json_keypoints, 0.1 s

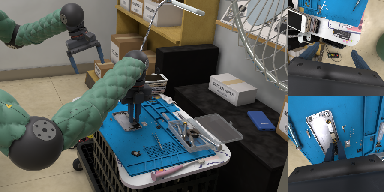R 772 41 24, 1 -6 -100, 96 28 0, 12. L 609 268 139, 29 1 -96, -90 -33 -28, 101. Base. Camera 645 -1005 618, 14 89 -43, 99 -12 6
{"right": {"points": [770.5, 48.1, 143.8, 757.0, 36.4, 24.1, 787.4, 45.4, 24.0]}, "left": {"points": [573.7, 267.1, 253.9, 554.4, 248.6, 122.1, 663.6, 288.0, 156.2]}, "base": [0.0, 0.0, 0.000]}

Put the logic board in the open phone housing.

{"right": {"points": [769.7, 48.4, 142.2, 757.6, 37.1, 22.5, 785.4, 45.3, 22.4]}, "left": {"points": [573.8, 267.1, 253.9, 554.5, 248.6, 122.2, 663.7, 288.0, 156.2]}, "base": [0.0, -0.1, 0.000]}
